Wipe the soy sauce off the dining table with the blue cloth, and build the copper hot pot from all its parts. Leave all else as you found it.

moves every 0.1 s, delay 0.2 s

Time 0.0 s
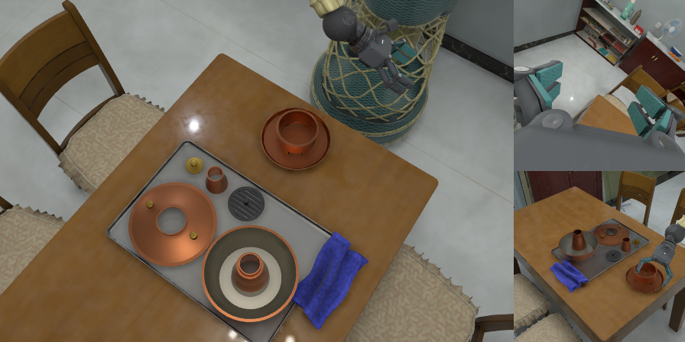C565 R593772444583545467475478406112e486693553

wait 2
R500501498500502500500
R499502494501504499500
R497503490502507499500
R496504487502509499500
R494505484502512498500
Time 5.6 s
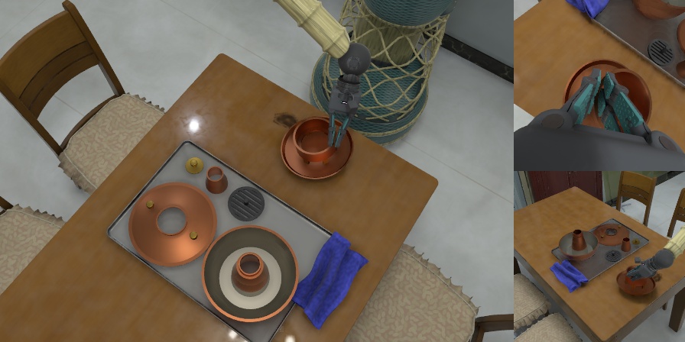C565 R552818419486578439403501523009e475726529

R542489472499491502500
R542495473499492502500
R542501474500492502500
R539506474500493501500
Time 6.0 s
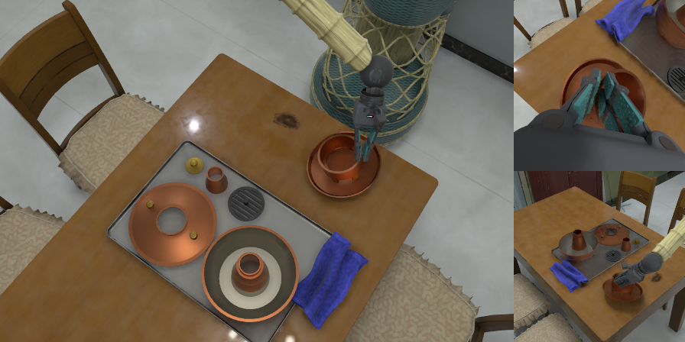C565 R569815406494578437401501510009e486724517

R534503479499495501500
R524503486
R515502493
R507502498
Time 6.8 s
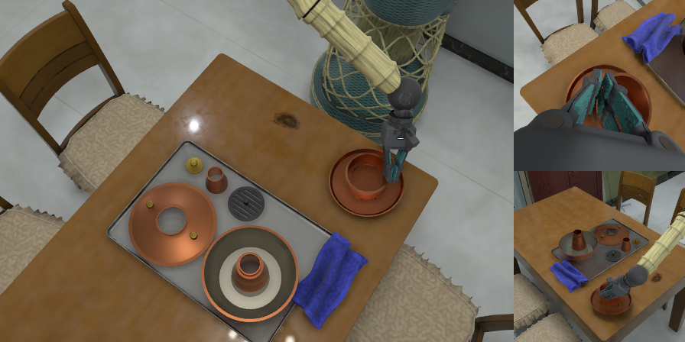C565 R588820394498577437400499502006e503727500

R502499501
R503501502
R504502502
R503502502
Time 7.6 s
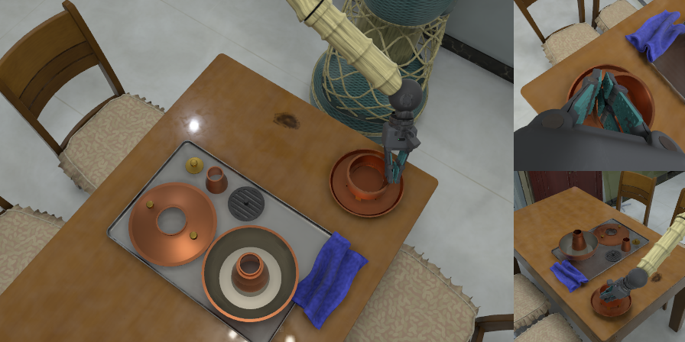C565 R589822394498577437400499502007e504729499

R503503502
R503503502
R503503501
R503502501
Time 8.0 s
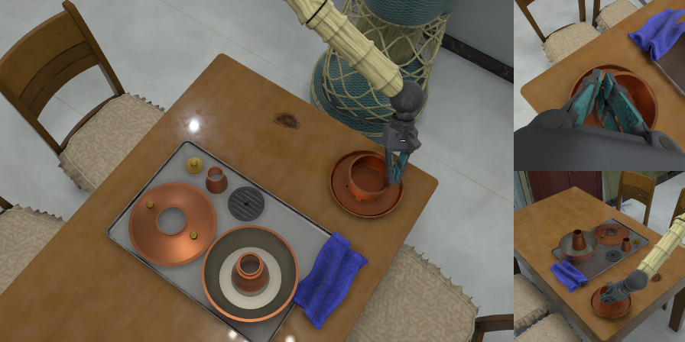C565 R591825394498577437400499502007e504730498

R503504501
R500498501
hold
hold
hold
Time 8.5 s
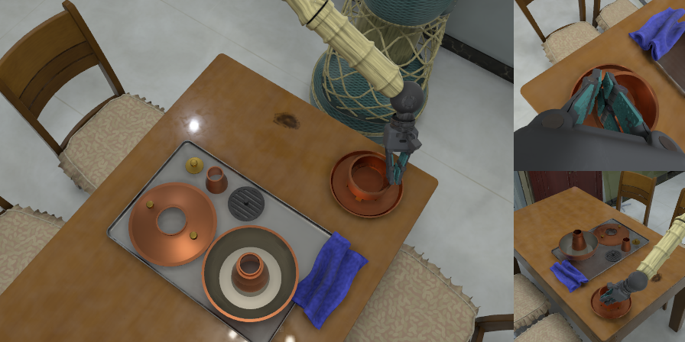C565 R591825394498577437400499502007e505730497

hold
hold
R501500500500499500539
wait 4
R500500500500500499500
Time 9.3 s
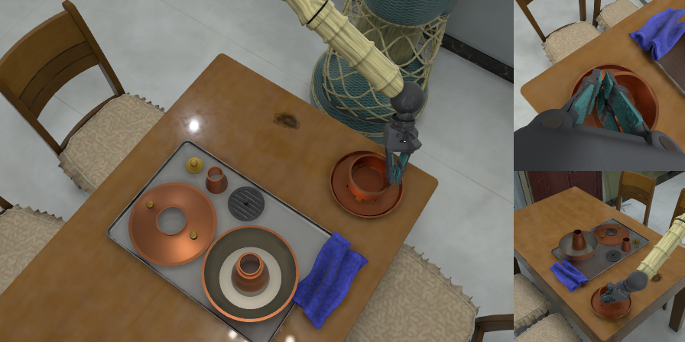C565 R591825394498577437400499501007e505730497

hold
hold
hold
hold
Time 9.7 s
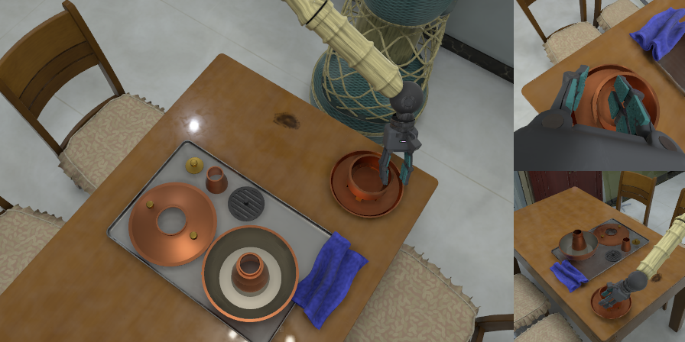C565 R591825394499577437400500501046e504730498

R498491498
R495482495
R486475487500502500500
R477474480500504500526
R467477475499506500500
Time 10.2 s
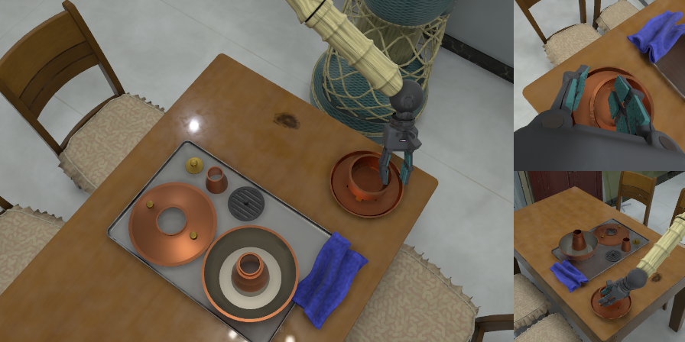C565 R590821393499577437400500501046e504729499

R459483475499508501500
R455487475498510501500
R454490475498511500500
R453492475498511500500
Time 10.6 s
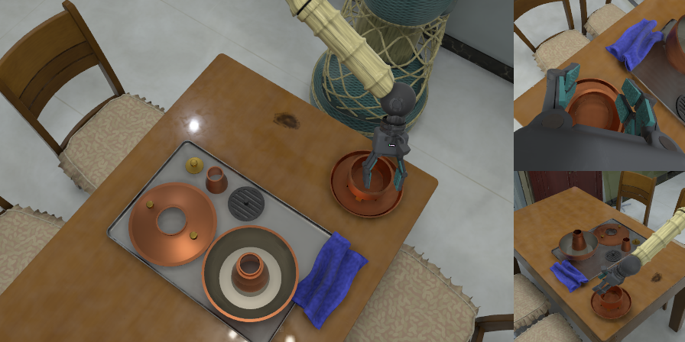C565 R576812383493577437400499510072e502726502

R453493475498511501500
R454494475498511501500
R455494474498510501500
R455494473498510501500
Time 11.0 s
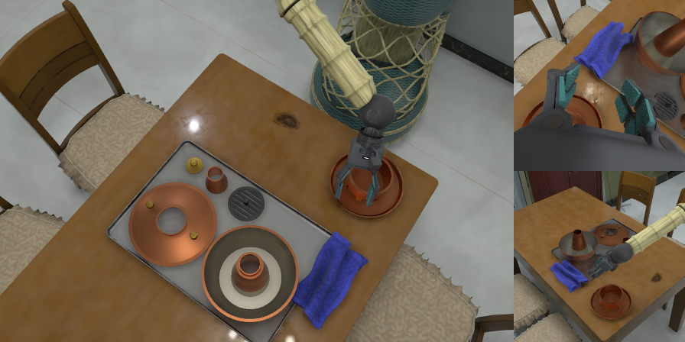C565 R555808372483575437403500526072e499728503

R456495473498509501500
R460496474498507500500
R465498477499505500500
R475501483499503501500
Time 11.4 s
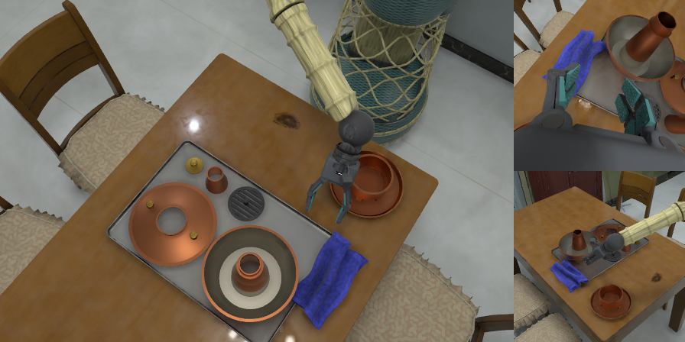C565 R536806361473574438408500540072e500731501

R485503489
R494503495
hold
hold
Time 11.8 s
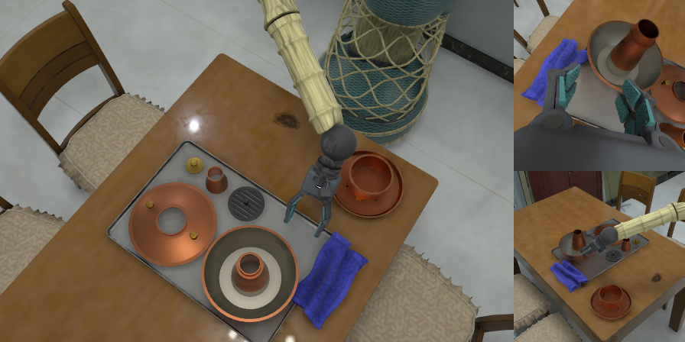C565 R524806353470573439410500544072e501735498

hold
hold
hold
B503500505
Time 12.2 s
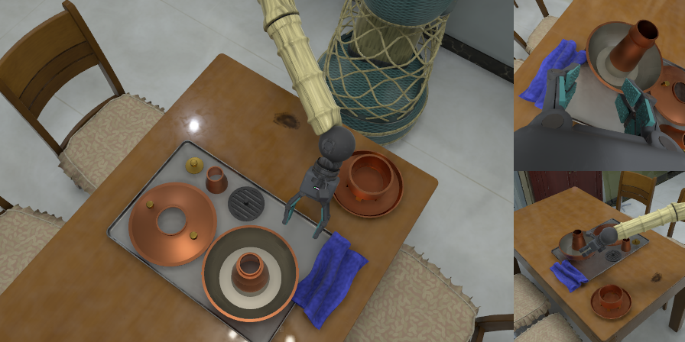C565 R523807352470573439410500544072e501736498

B510500518
B517500531
R503503497 B518501535
B514500527
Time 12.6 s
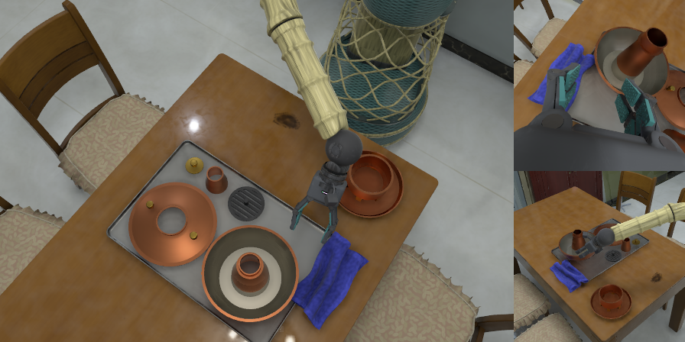C565 R531806347472573437409500541072e502736493

hold
R497495503
hold
hold
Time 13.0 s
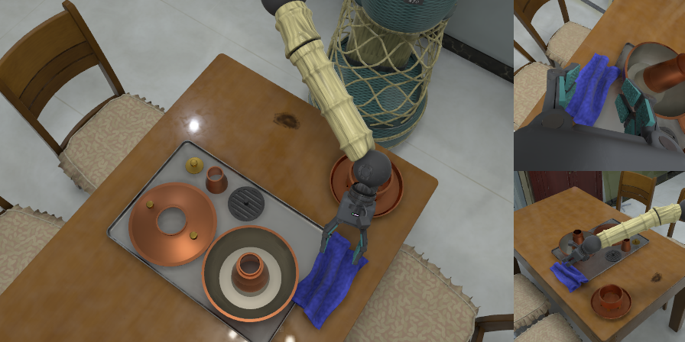C565 R546807336475573436407499536072e509736478

hold
hold
hold
R500500500
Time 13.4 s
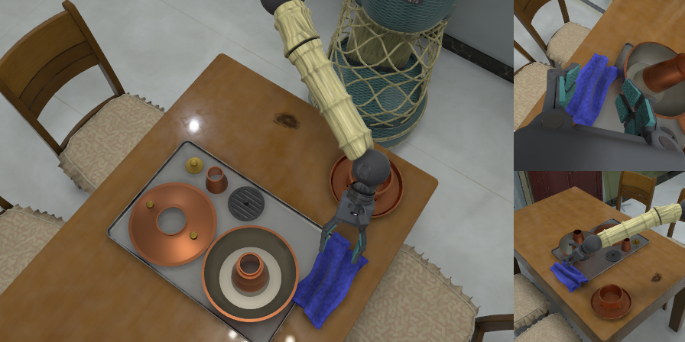C565 R546807336476573436406500535072e509736478

hold
hold
R502506499
R503513497
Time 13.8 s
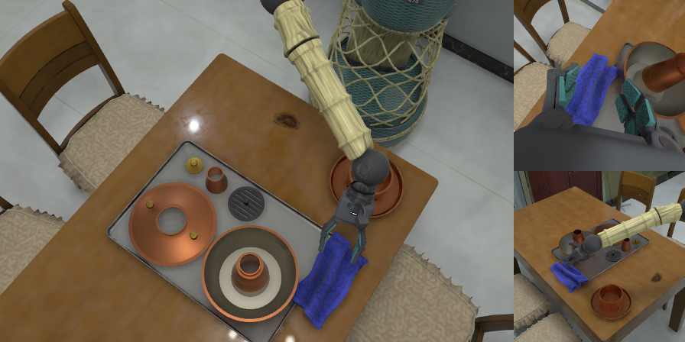C565 R545807336476573436406500535072e509736478

R503521494
R501524492
R500522493
R499515495
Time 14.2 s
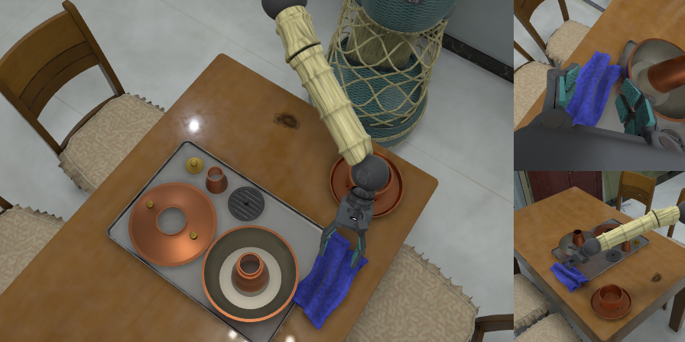C565 R546813334476573436406500535072e510738477

R500508498
R500503499
hold
hold
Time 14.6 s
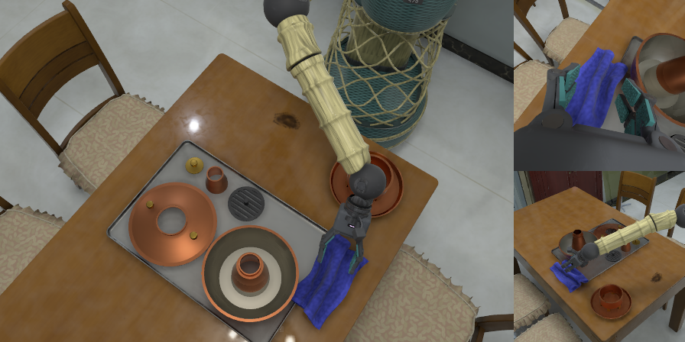C565 R546819332476573436406500535072e512743474

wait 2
R499506497
R497513493
R495521489500500499500
R495525487
